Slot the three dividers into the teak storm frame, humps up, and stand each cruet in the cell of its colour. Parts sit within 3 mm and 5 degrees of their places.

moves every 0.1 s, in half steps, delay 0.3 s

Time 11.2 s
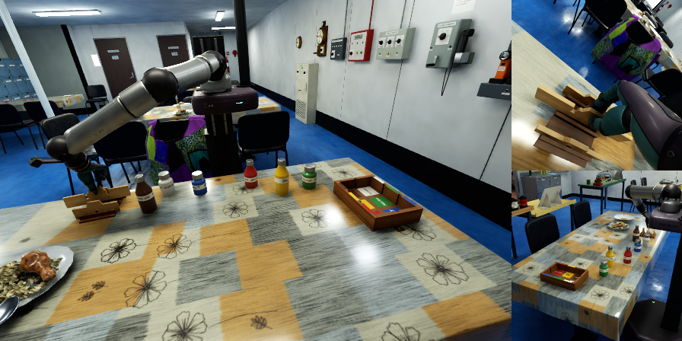C526 R340601442500600500473500596003t514538625i524555626m506556625r491540558l479539553e428511435

Rr500501499l500501499
R502496502
R502482502
R502462502r500502499l500501499
R504426501
R510396502500502500500
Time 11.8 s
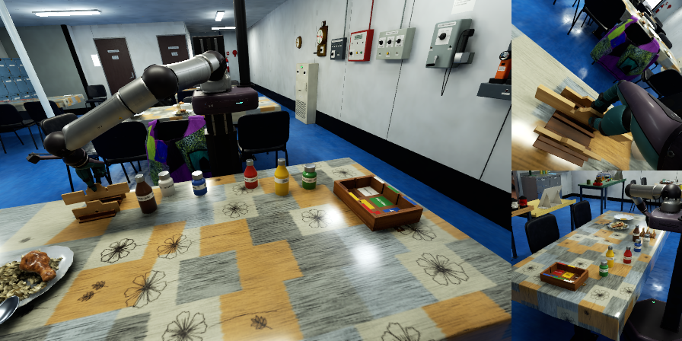C526 R340599442501600500473500596003t514538625i524555626m506556625r490541557l478541551e428511435

R537384500498506500500
R572388499496514499500
R605406496490522498500
R628422494486528497500
R640438495483530494500
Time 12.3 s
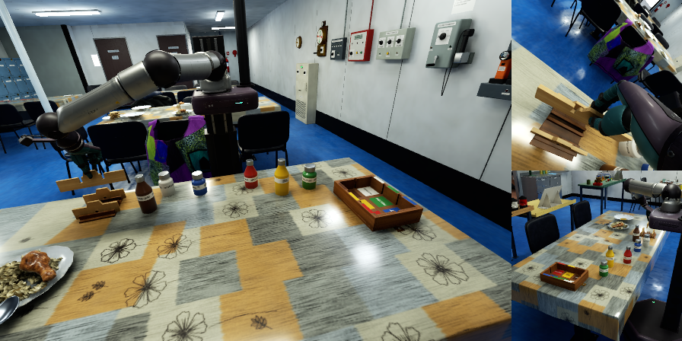C526 R344581441501600499475501597003t514538625i524555626m506556625r490543556l478542551e435499433

R646450494483532492500
R650458495483532492500
R650466495484532490500
R652470495484530490500
R653474494484530488500
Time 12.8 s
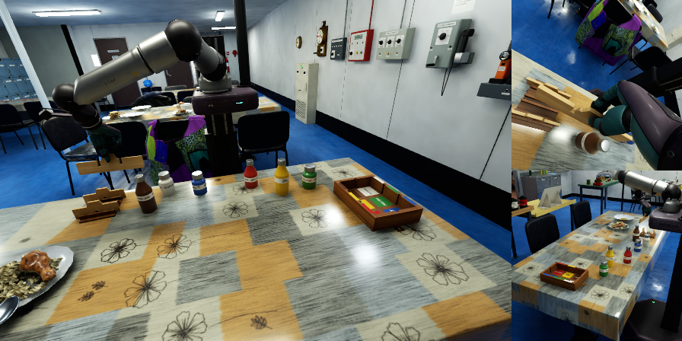C526 R374568439502599487497513599003t514538625i524555626m506556625r490543556l478542551e455483434

R653476494486530489500
R653480494488530489500
R653482494488530489500
R653486494490528488500
R653486494490528488500
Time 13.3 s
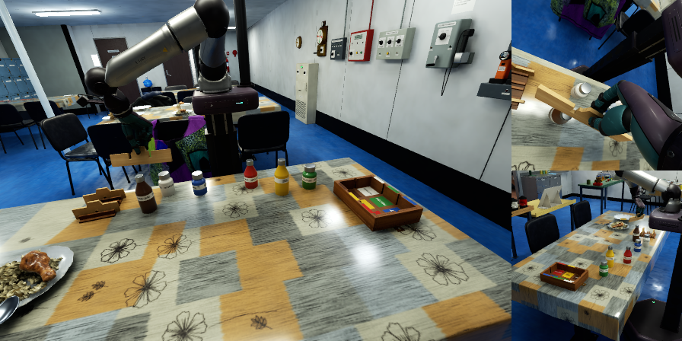C526 R401563437504597477517522596003t514538625i524555626m506556625r490543556l478542551e475470441

R653488494493528486500
R653490492495528487500e580464566
R653492492495528487500e575470569
R651494493497528487500e573472571
R651494493497528487500e566472573
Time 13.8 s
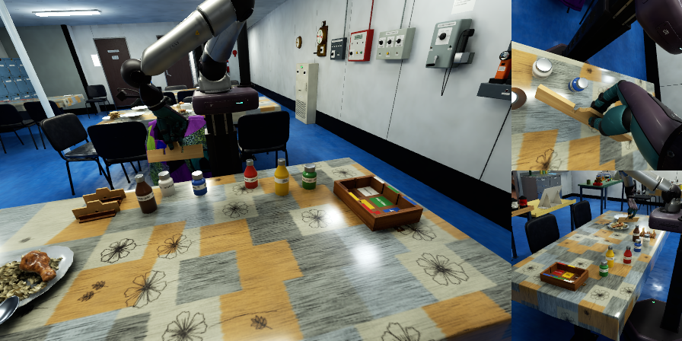C526 R435561435506595469539526588003t514538625i524555626m506556625r490543556l478542551e492460453

R651496493499528487500
R651498491501526488500
R653500492502526488500
R651500491502526488500
R651502491504528489500e544492564
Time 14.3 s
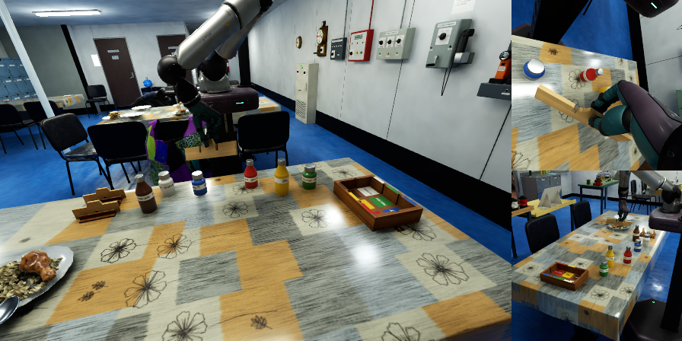C526 R466560433507594467557523579003t514538625i524555626m506556625r490543556l478542551e506455468

R652504489504528489500e540498560
R652504489506526489500e537502555
R652506489508526490500e532504550
R652508489510526490500e532508544
R652510489510528490500e531514537
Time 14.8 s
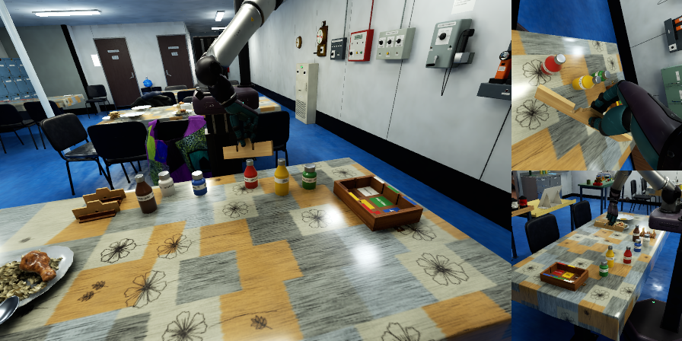C526 R497561431507595469572516567003t514538625i524555626m506556625r490543556l478542551e515453481

R652512489512528490500
R652514489512528492500
R650518489514528493500
R650520489514526493500
R650524489516526493500e531544509
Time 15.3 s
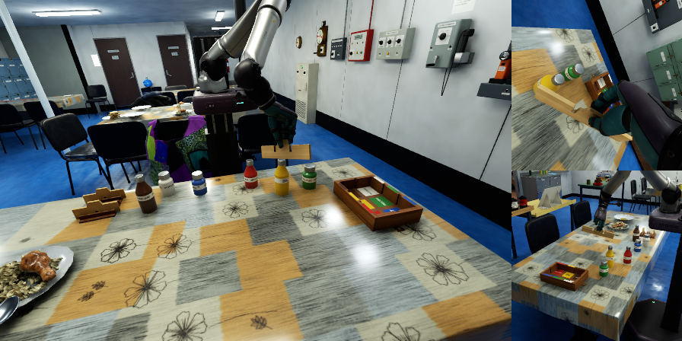C526 R524563429507597475583508555003t514538625i524555626m506556625r490543556l478542551e521455488

R650526487517526495500
R648530486517528495500
R648534486519528496500
R646540486519528498500
R644546486519528498500
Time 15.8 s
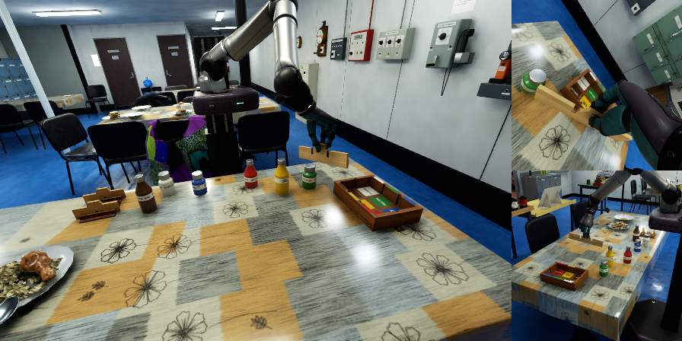C526 R555568427506599485592500539003t514538625i524555626m506556625r490543556l478542551e527464490

R638558486518526500500
R632568487518524500500
R615580490513518499500
R594588491508510500500
R563582493
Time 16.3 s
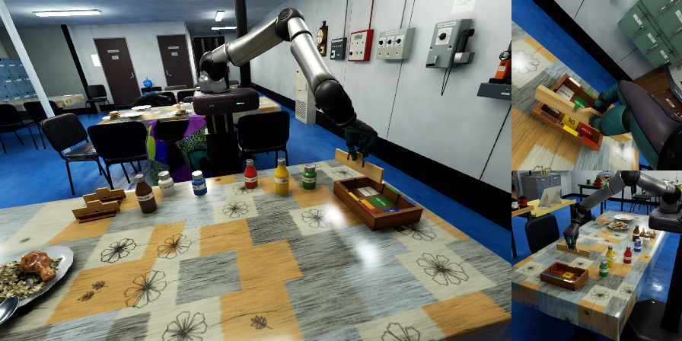C526 R584578425505600498598496521003t514538625i524555626m506556625r490543556l478542551e532479486

R536570495
R515546497
hold
hold
hold
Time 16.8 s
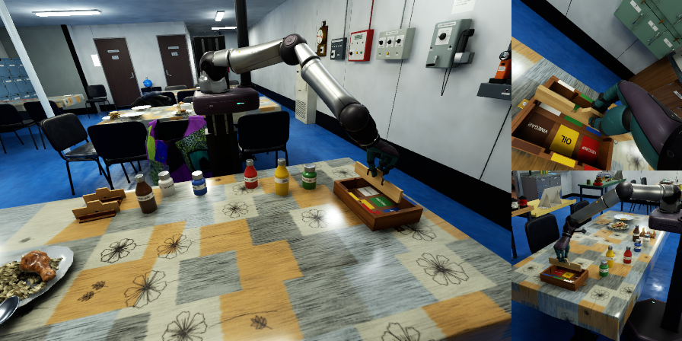C526 R597594424504600502598496517003t514538625i524555626m506556625r490543556l478542551e533496480

hold
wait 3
R494498501
hold
hold
hold
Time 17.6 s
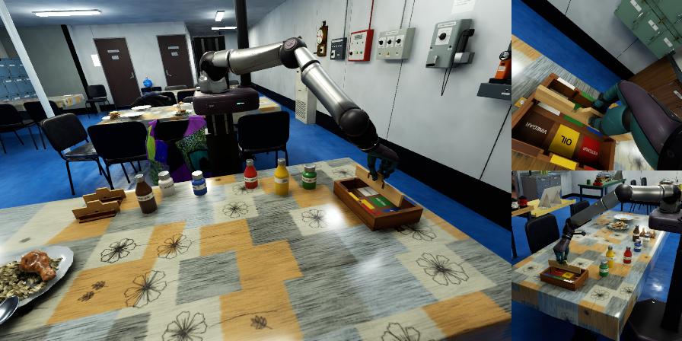C526 R597595423505600502598495517003t514538625i524555626m506556625r490543556l478542551e533497480

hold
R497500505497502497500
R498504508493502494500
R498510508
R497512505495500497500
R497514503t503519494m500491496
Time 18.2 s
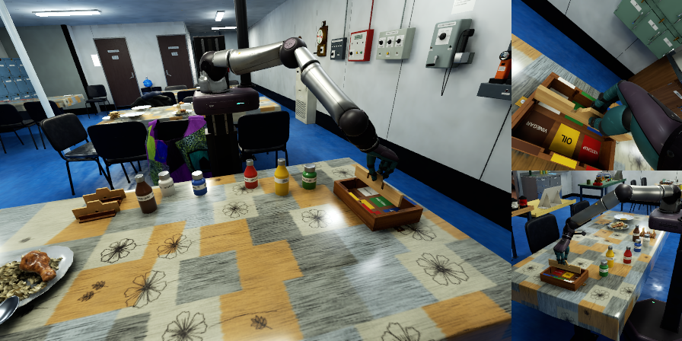C526 R597595423505600501599495516003t514538625i524555626m506556625r490543556l478542551e533496481

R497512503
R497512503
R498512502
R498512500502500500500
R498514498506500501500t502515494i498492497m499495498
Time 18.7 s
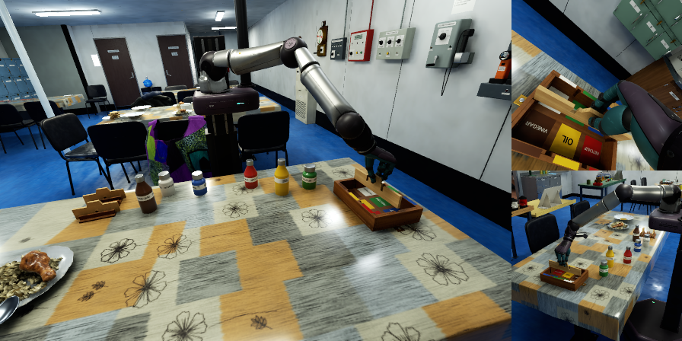C526 R597598424507600498598493516003t514538625i524555626m507556625r490543556l478542551e533497481

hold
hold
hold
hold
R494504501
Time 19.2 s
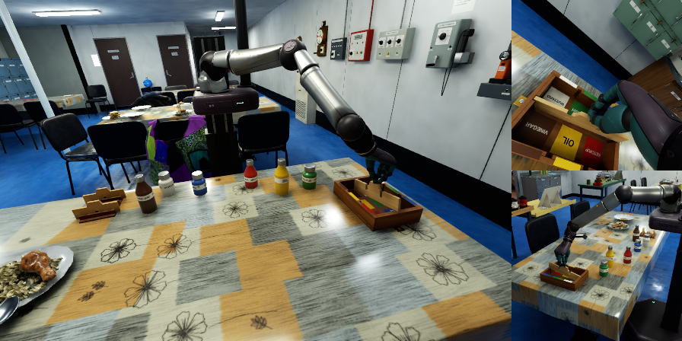C526 R598598424507600500598493516000t514543624i523550625m506553624r490543556l478542551e533499480

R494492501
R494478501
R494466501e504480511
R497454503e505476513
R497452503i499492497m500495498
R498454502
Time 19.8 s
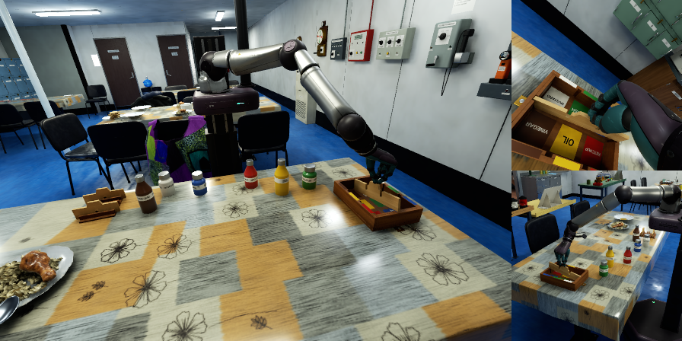C526 R597597424506600501598494516000t514545623i523551625m506552624r490543556l478542551e533497480

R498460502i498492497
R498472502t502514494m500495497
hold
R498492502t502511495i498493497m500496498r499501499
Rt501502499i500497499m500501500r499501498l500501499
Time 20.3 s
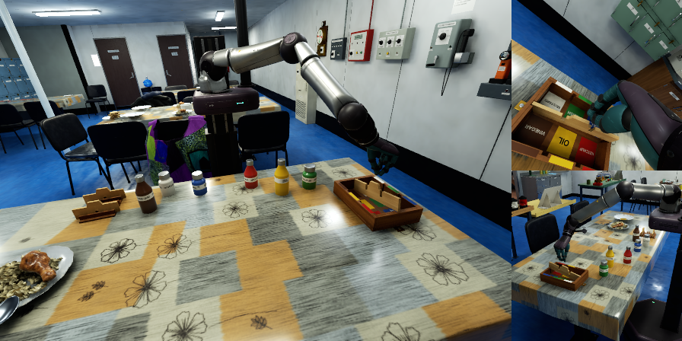C526 R597589424507600501598493516000t515545623i524550625m506552624r490543556l478542551e533492482

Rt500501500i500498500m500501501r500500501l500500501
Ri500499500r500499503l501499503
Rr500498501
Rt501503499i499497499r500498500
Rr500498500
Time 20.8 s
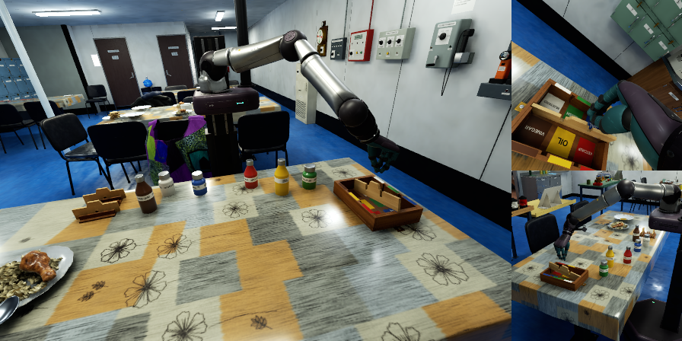C526 R597588424506600501598494516000t514543624i524550626m506553625r490542557l478541552e533492483

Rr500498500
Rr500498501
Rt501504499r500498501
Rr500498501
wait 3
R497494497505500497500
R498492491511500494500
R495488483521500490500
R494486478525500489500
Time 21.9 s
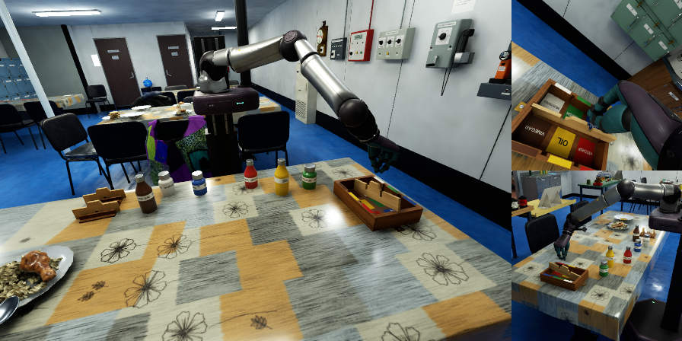C526 R597588424506600501598494516000t514543624i524549625m506553625r490538559l479541553e533492482

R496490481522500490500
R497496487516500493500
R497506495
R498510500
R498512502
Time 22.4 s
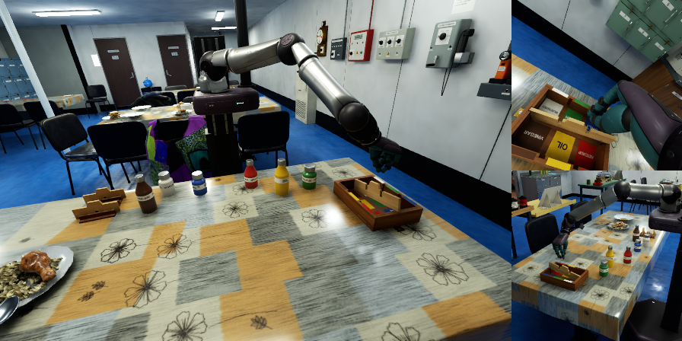C526 R597586421512598514598486515000t514543624i524549625m506553625r490538559l479541553e529496474

R498514502500500498500
R498514500504500499500
R499514496506500499500
R499510496
hold
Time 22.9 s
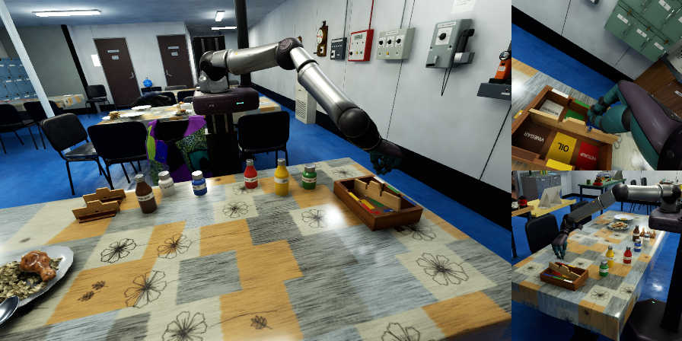C526 R597589420513598517598484514000t514543624i524549625m506553625r490538559l479541553e528499472

R498500502
hold
hold
hold
R498500502504502501500
R498504502507504504500
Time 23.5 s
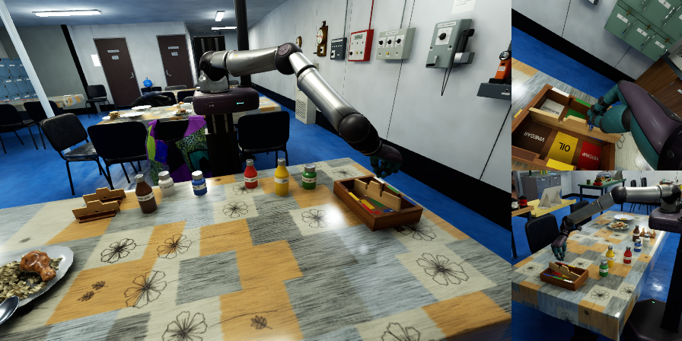C526 R597590420513597519598484514000t514543624i524549625m506553625r490538559l479541553e527501470

R499508504511508504500
R499512504513508505500
R499520504511508504500
R498526502
R498528502
R498526502
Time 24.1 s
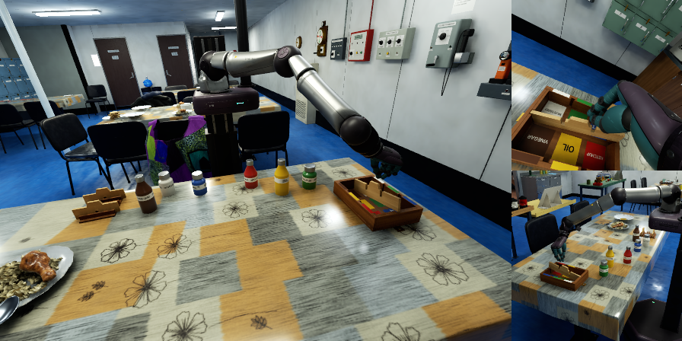C526 R597593420511596526599486508000t514543624i524549625m506553625r490538559l479541553e526505468

hold
R498508502500500498500
hold
hold
hold
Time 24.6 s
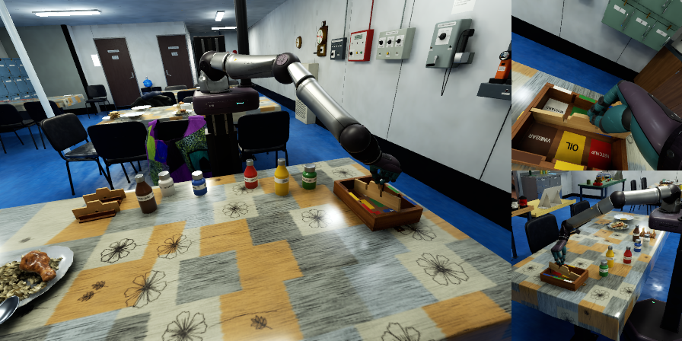C526 R597597420511596527599486508000t514543624i524549625m506553625r490538559l479541553e525509467

R498486502
R498474502
R498462502
R497458503
R497456503
R499454504
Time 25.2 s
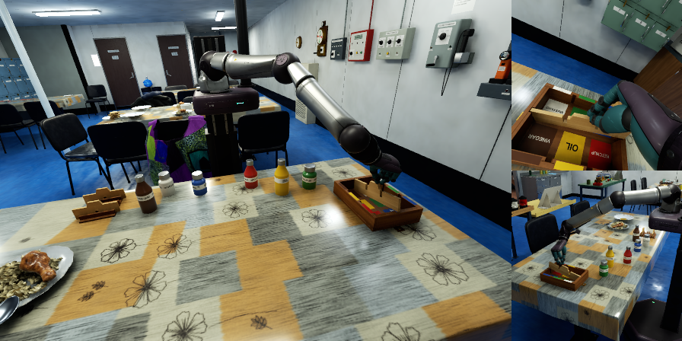C526 R597595420512596527599486507000t514543624i524549625m506553625r490538559l479541553e526507468

R498454502
R498454502
R498458502
R498462502
R498472502
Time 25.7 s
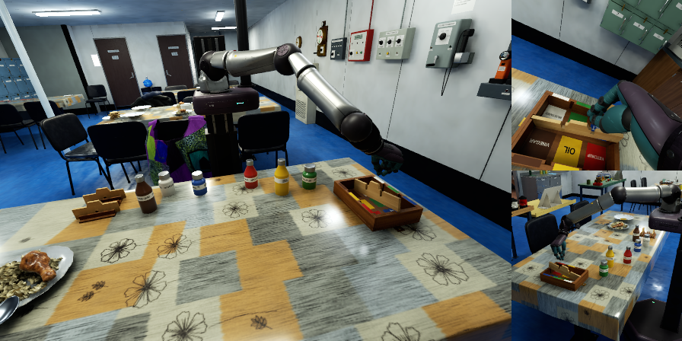C526 R598587420512596527599486507000t514543624i524549625m506553625r490538559l479541553e527500469

hold
hold
hold
hold
R498498498504500499500
